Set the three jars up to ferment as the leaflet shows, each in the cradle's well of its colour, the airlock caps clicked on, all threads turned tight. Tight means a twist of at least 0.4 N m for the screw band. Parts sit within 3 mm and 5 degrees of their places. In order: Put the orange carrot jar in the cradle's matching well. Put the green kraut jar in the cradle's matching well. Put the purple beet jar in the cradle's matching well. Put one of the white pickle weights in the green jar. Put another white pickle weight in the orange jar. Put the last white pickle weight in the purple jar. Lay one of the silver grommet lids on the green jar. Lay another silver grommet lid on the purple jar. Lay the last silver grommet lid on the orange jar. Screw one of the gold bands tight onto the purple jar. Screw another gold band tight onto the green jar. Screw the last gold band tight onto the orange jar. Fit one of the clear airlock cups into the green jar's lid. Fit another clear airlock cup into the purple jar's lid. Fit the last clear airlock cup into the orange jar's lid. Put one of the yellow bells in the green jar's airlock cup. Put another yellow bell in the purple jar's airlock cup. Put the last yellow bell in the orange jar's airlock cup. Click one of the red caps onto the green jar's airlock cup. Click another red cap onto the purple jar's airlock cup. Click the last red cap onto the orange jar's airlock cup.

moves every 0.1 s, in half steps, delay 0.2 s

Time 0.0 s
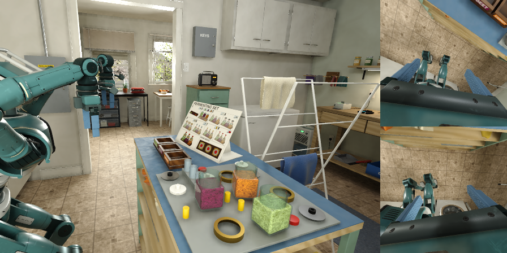C514 R421555437500600500560500420110e379525380 L403546525500600499560500420110e333512539

hold
R500496500 L500496500
R500488500e500488500 L500488500e500488500
R500476500e500476500 L500476500e500474500
R500466500e500464500 L500464500e498462500
R500456500e500458500 L500456500e500460500
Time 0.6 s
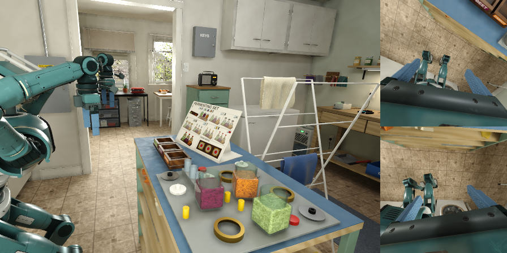C514 R421553437500600500560500420110e379524380 L403544525499600500560500420110e333511539

R500446500e498452504 L500446500e504460498
R500450500e498454502 L500450500e504460498
R500456500e500458500 L500458500e500458500
R500460500e502460498 L500460500e500458500
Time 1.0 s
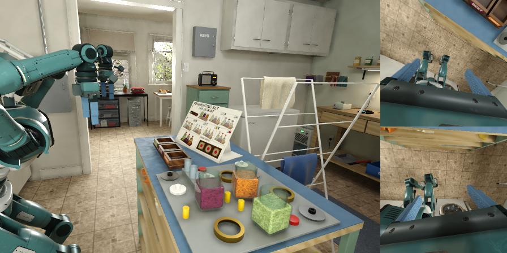C514 R421542437500600500560500420110e378513381 L403533525500600500560500420110e333501538

R500458500e500458500 L500458500e500458500
R500458500e500458500 L500458500e500458500
R500460500e500458500 L500460500e500458500
R500460500e500460500 L500460500e500458500
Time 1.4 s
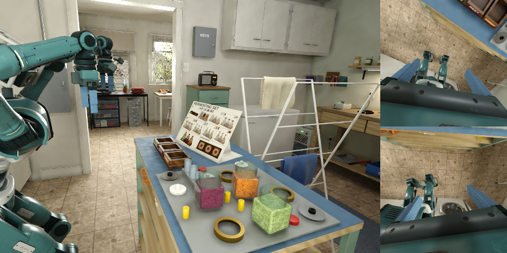C514 R421533437500600500560500420110e378504381 L403524525500600500560500420110e333492538

R500460500e500460500 L500458500e500458500
R500458500e500458500 L500458500e500458500
R500458500e500458500 L500458500e500458500
R500460500e500458500 L500462500e500458500
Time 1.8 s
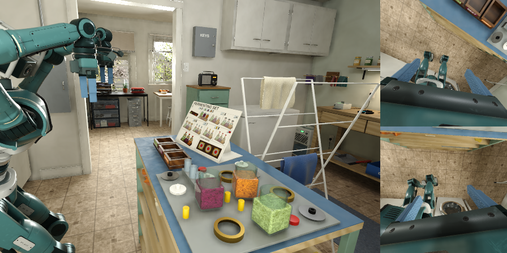C514 R421524437500600500560500420110e379495381 L403515525500600500560500420110e333483538

R500460500e500458500 L500460500e500458500
R500458500e500458500 L500458500e500458500
R500460500e500460500 L500460500e500458502
R500468500e502462496 L500468500e498458504
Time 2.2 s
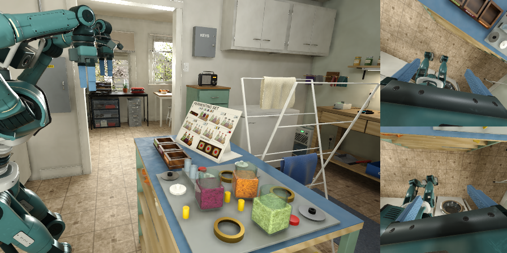C514 R421516437500600500560500420110e378489381 L403507525500600500560500420110e333476538

R500480500e502472496 L500478500e496464504
R500490500
R500498500
hold
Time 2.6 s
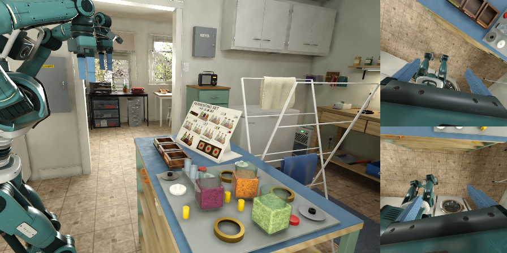C514 R421510437500600500560500420110e379481380 L403501525500600500560500420110e333467539

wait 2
R500500498
R501506494500506500500
R503516484502516500500
R505528471502526502500e500530476
